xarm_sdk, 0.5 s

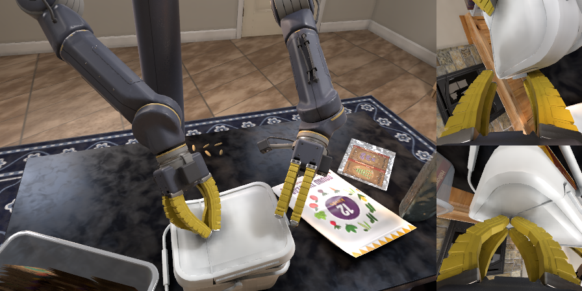R 729 47 120, 60 31 -73, -48 88 -2, 0. L 746 200 149, 67 -48 -57, -47 33 -82, 56. Camera 1094 -22 649, -75 17 -64, 20 98 3
right.set_servo_cartesian([729.1, 46.8, 120.3, -178.6, 42.9, -150.5])
right.set_gripper_position(0)
left.set_servo_cartesian([746.5, 199.9, 148.6, -125.0, -0.1, -125.6])
left.set_gripper_position(429)

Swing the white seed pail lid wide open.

right.set_servo_cartesian([726.1, 42.3, 131.7, -179.9, 43.1, -151.4])
right.set_gripper_position(3)
left.set_servo_cartesian([747.6, 202.7, 145.6, -125.1, -0.2, -125.6])
left.set_gripper_position(426)
